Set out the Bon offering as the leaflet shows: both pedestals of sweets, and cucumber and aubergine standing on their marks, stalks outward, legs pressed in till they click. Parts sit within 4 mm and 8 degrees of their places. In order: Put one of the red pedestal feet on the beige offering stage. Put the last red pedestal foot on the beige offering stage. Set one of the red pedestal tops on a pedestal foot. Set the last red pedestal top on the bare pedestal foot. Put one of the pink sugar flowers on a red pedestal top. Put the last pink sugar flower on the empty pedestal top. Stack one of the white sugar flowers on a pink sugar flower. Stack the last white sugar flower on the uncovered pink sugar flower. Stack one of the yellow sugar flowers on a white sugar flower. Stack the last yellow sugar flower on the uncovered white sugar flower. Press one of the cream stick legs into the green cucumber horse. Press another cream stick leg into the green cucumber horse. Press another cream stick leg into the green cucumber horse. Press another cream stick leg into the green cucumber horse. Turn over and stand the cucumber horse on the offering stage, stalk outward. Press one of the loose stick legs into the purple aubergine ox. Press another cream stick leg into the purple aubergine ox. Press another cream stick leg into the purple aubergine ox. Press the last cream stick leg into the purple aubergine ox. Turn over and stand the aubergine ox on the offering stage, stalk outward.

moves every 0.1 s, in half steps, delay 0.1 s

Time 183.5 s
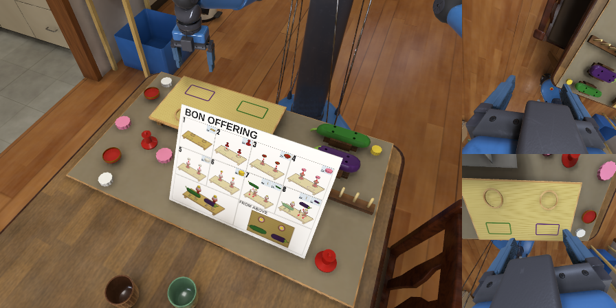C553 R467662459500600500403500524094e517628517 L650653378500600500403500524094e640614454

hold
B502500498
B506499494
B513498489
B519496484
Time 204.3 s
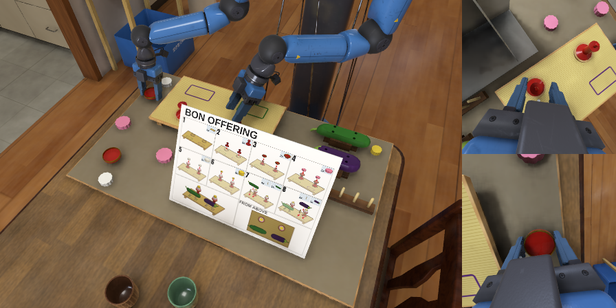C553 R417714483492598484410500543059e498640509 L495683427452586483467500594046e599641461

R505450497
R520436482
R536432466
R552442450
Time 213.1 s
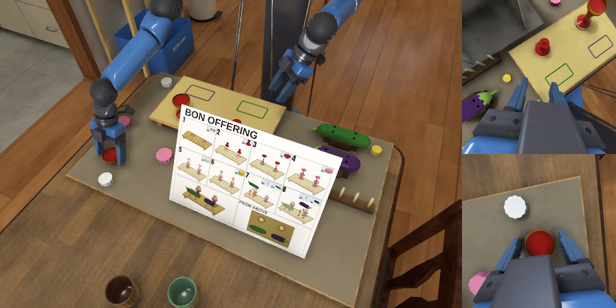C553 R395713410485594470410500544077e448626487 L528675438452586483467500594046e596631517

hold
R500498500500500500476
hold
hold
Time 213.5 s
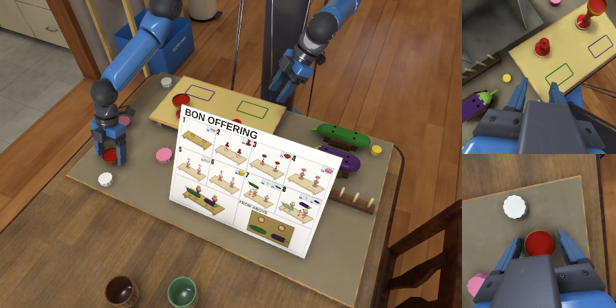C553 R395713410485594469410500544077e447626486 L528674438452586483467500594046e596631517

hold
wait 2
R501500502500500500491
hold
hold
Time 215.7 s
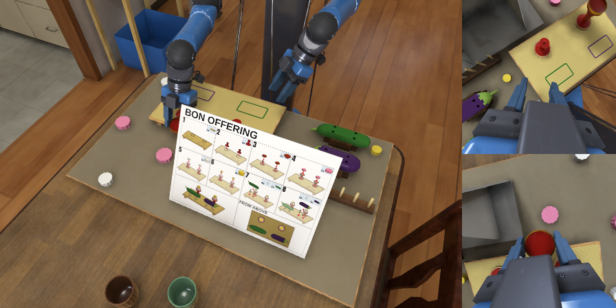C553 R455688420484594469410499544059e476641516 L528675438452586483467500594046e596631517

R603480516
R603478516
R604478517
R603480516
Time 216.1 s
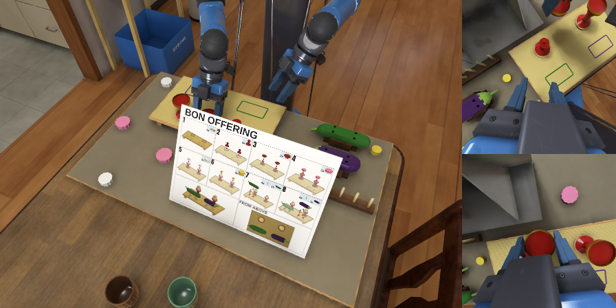C553 R478684423484594469410499544059e478641520 L528675438452586483467500594046e596631517

R597484514
R570502511
R541520507
R518520504
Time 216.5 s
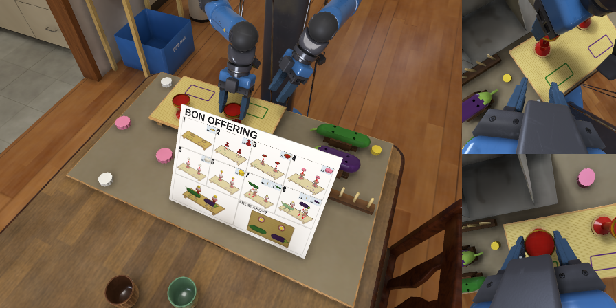C553 R496682426484594469410499544059e481641519 L529675438452586483467500594046e596631517

R504508500
hold
hold
hold
R501512497
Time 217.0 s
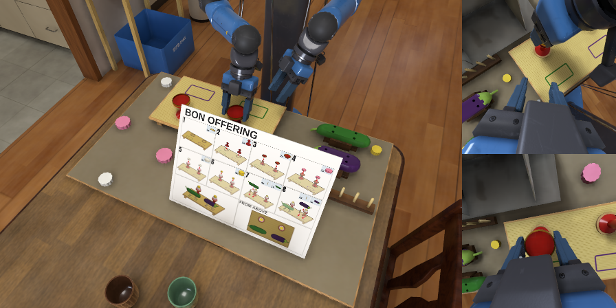C553 R497684426485594469410500544059e481641519 L528674438452586483467500594046e596631517

R501522497
R499522498
R498520501
R500516500
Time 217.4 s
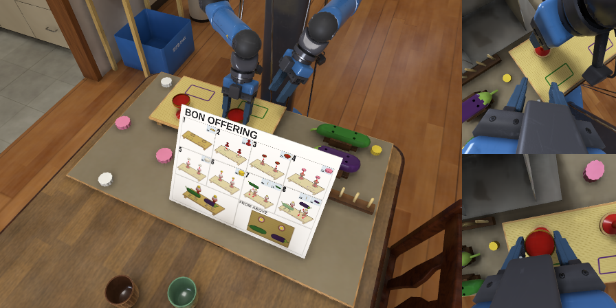C553 R497688426484594470410499544059e481641519 L528675438452586483467500594046e596631517

R500512500
R500508500
hold
hold
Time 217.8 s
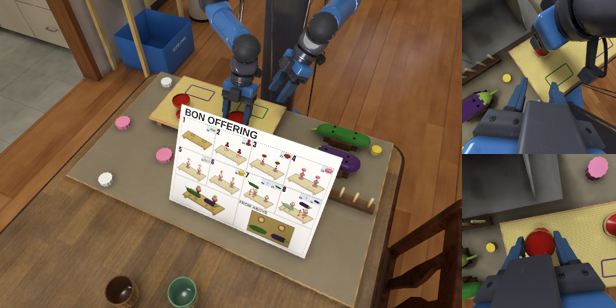C553 R497691426485594469410500544059e481641519 L528674438452586483467500594046e596631517

R500502500499500498515
hold
hold
hold
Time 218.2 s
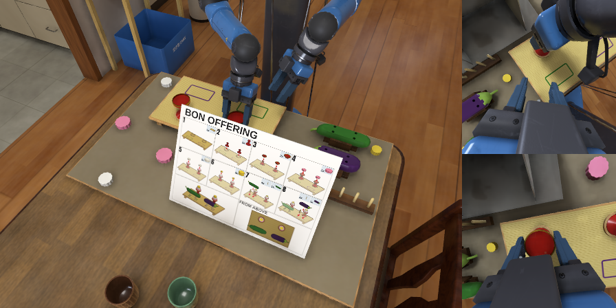C553 R497691426485594469410500544059e481641520 L528675438452586483467500594046e596631517

hold
hold
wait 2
R500474500
R498448501503500501493
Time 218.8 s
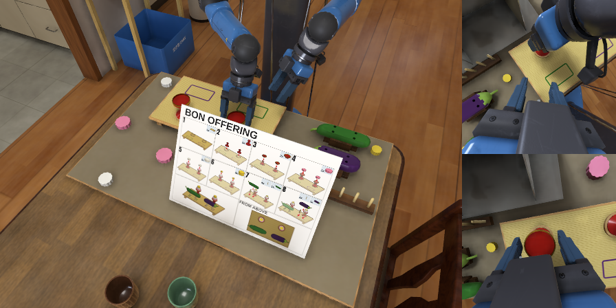C553 R497691426485594469410500544074e480641520 L528674438452586483467500594046e596631517

R483432503
R464432504502500499500
R438464507503500498500
R417504512507500496500
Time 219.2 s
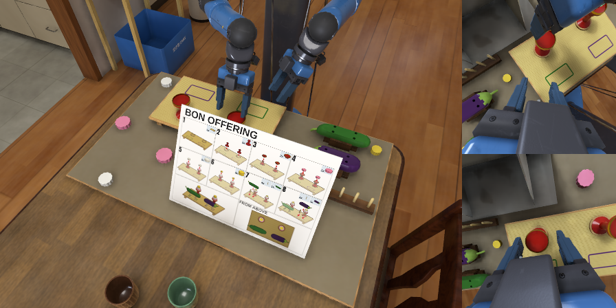C553 R493677426486594470410500544067e480641519 L529675438452586483467500594046e596631517

R410528511508500498500
R410538507506500499500
R412542499505500497500
R414542489505500497500
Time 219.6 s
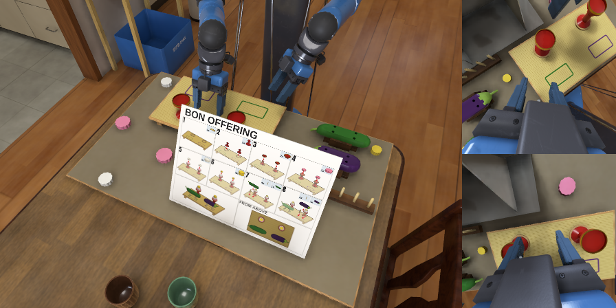C553 R472683429489596475410501543067e478641521 L528674438452586483467500594046e596631517

R417540475506500499500 L500500500
R422540463506500499500
R426540454506500499500
R428540449506500499500
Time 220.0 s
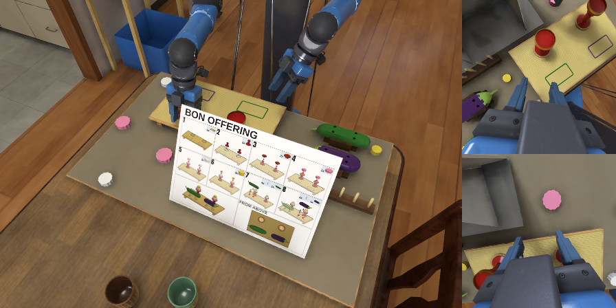C553 R456691424491597479410501543067e475641514 L528674438452586483467500594046e596631517

R431540447503500498500
R439540452503500498500
R459540468504500500500
R481536483
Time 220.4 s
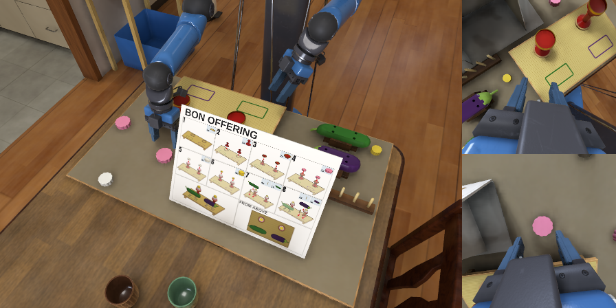C553 R440700413493598483410501543067e469636499 L528675438452586483467500594046e596631517

R494522494
R499506498
hold
hold
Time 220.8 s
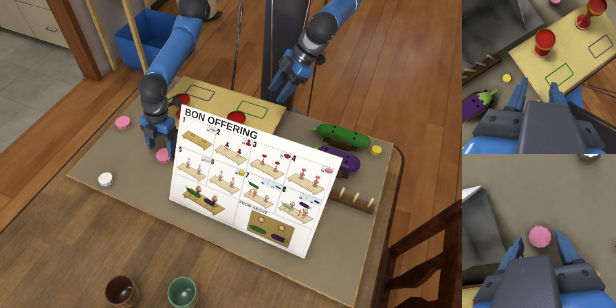C553 R438706411493598484410500543067e467635495 L528675438452586483467500594046e596631517

hold
R501516502
R501532502500502500500
R501534502
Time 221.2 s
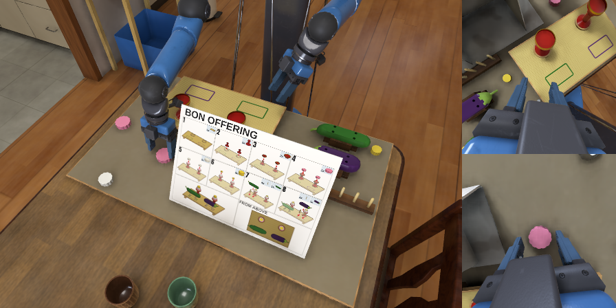C553 R438708411493598484410500543067e467635495 L528675438452586483467500594046e596631517

R501528502
R501516502
hold
hold
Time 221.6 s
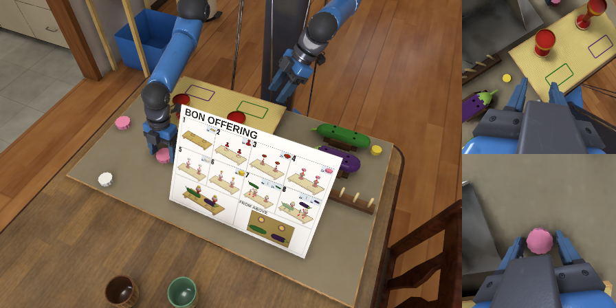C553 R438713411492598484410500544067e467634493 L528675438452586483467500594046e596631517

R500500500500500500480
hold
hold
hold
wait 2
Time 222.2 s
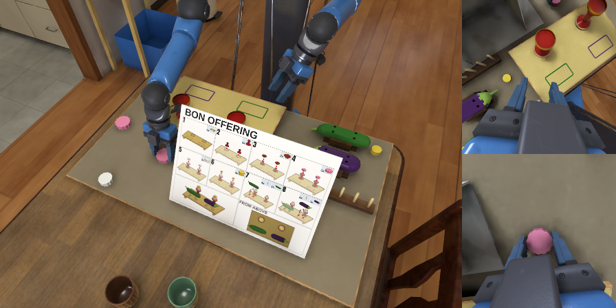C553 R438713411492598484410500544051e467634493 L528675438452586483467500594046e596631517

hold
R500498500500500500496
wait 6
R501472502
R504442503
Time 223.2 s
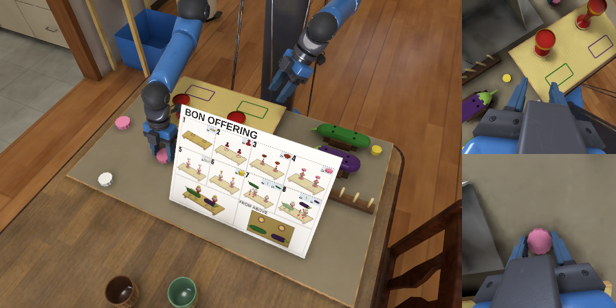C553 R438712411492598484410500544049e467634493 L528675438452586483467500594046e596631517

R516420512500498500500
R533414525502494499500
R555428540502490499500
R572448551500488500500
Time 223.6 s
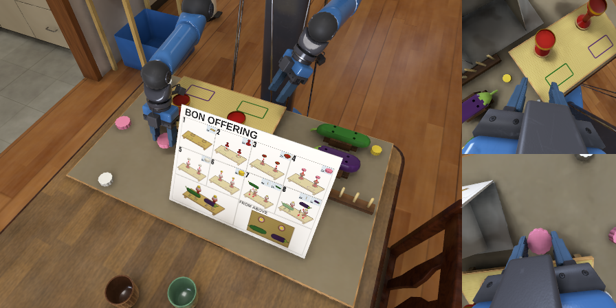C553 R443695415493598484409500541049e469637500 L528675438452586483467500594046e596631517

R582462557500486500500
R588468554502486499500
R592470542502486499500
R598470528501486497500
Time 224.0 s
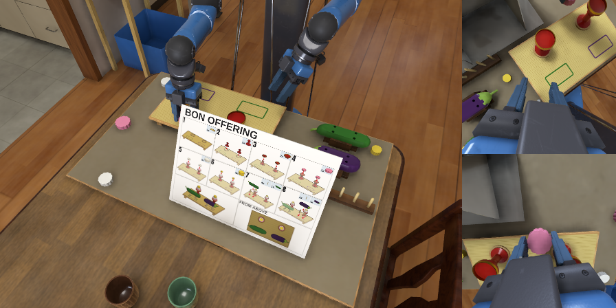C553 R461686426494598483405500532049e475640513 L528675438452586483467500594046e596631517

R604470510501486497500
R605472499500486500500
R605472491500486500500
R601476487501488497500
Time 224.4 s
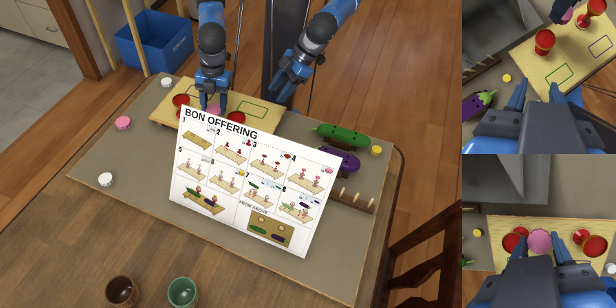C553 R484680428496598483402500522049e479641516 L528675438452586483467500594046e596631517

R575496490501490497500
R544518493500492500500
R520518498
hold
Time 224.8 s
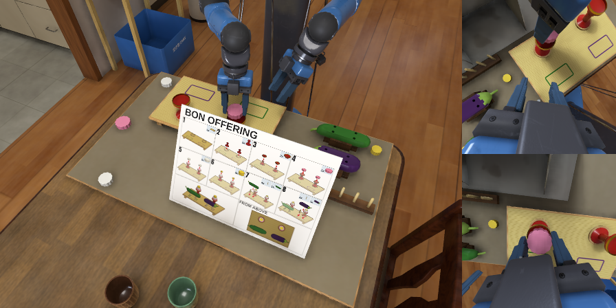C553 R498680426497598483401500515049e481640512 L528675438452586483467500594046e596631517

hold
R500500500
hold
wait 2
R501514502
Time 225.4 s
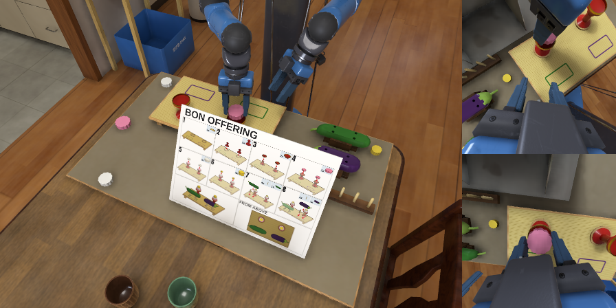C553 R498681426497598483401500515049e481640512 L528675438452586483467500594046e596631517

R501528502
R501526502
R501518502
R500510500
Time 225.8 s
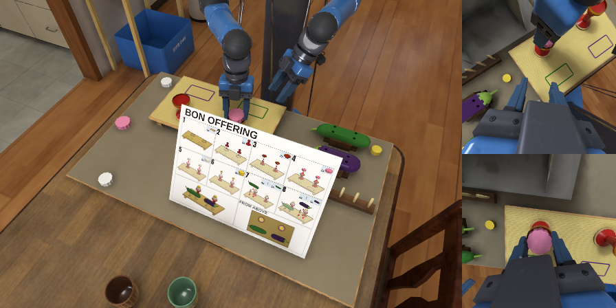C553 R498685427497598483401500515049e481640513 L528675438452586483467500594046e596631517

hold
hold
R500500500500500500515
hold
hold
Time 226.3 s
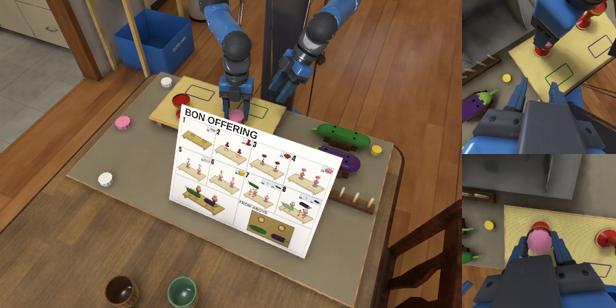C553 R498686427497598483401500515049e481640514 L528675438452586483467500594046e596631517

hold
hold
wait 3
R498472501
R488448500500500500503
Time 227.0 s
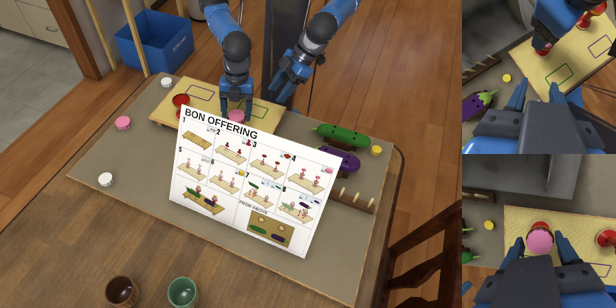C553 R498686427497599483401500515064e481640513 L528675438452586483467500594046e596631517

R455458498500504500500
R418484498500508500500
R401506499500508500500
R397518496500508500500
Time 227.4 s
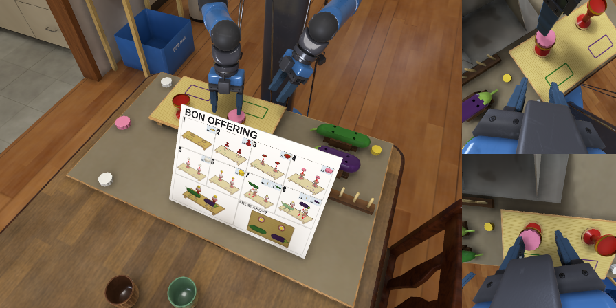C553 R488678426497598483402500518067e480640513 L529675438452586483467500594046e596631517

R395524497500508500500
R395526497500508500500
R395526497501510502500
R394526500501510502500
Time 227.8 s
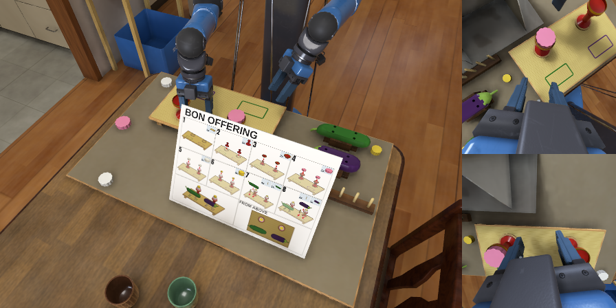C553 R465683426497599483403501524067e476640514 L528675438452586483467500594046e596631517

R396526508499508503500
R397526517499508503500
R398526527500508500500
R401524535500510500500
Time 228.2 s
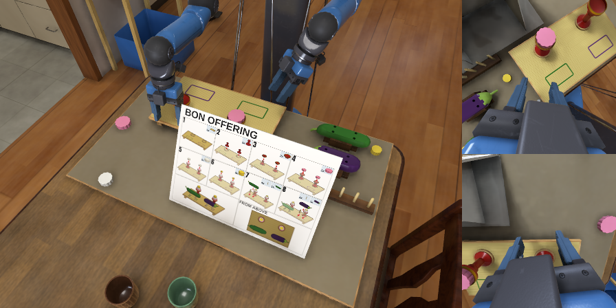C553 R442689428496599484405501530067e472640512 L528675438452586483467500594046e596631517

R403524540499510503500
R405526544499508503500
R406526546501508502500
R405526544501508502500
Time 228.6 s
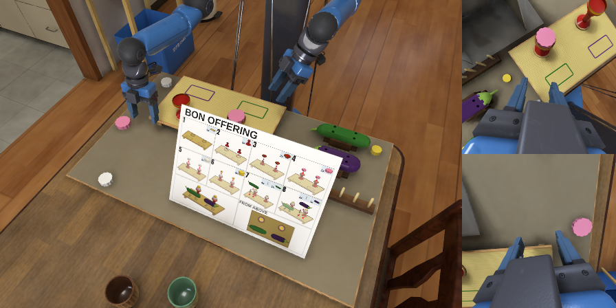C553 R421695436495598483407501536067e468640513 L528675438452586483467500594046e596631517

R405526544501508502500
R412528543501508502500
R438534528501506502500
R467536514501504502500
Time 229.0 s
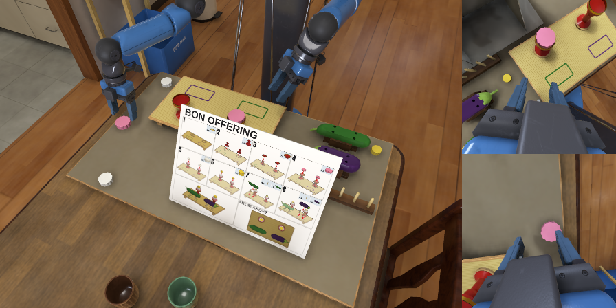C553 R401701446494599484409501542067e461639511 L528675438452586483467500594046e596631517

R488522507
R498506501
hold
R500500500
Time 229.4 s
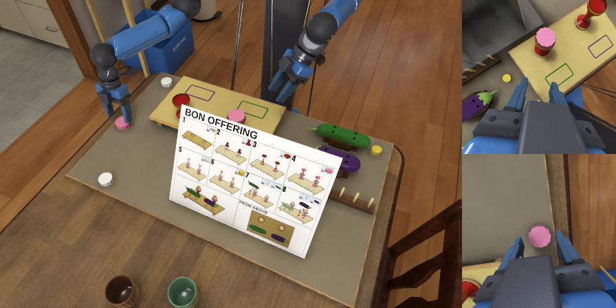C553 R396706448493599485410500544067e459638511 L528675438452586483467500594046e596631517

hold
hold
hold
R503514501
R503530501
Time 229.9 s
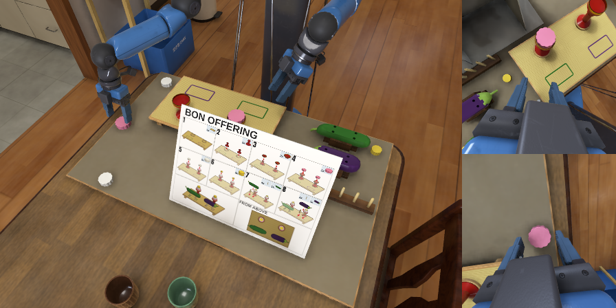C553 R396706448493599485410500544067e459638510 L528675438452586483467500594046e596631517

R501534502
R501528502498502501500
R501516502
hold
